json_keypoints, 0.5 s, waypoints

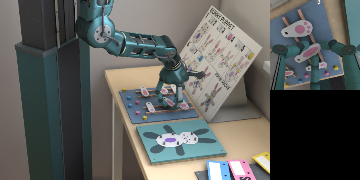R 186 243 34, 0 0 -100, -16 -99 0, 28, tips 0 -23 152, 19 11 152, -19 11 152. Base. Camera 722 -1007 831, -42 77 -48, 87 49 3
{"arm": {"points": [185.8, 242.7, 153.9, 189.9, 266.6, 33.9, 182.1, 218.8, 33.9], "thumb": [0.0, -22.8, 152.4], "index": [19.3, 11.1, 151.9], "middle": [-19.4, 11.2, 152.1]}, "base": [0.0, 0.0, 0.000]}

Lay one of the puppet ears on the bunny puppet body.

{"arm": {"points": [287.0, 185.6, 172.0, 280.8, 201.4, 52.0, 293.2, 170.5, 51.9], "thumb": [0.0, -20.1, 151.6], "index": [16.3, 9.3, 150.9], "middle": [-16.1, 9.2, 150.8]}, "base": [0.3, 0.0, 0.000]}
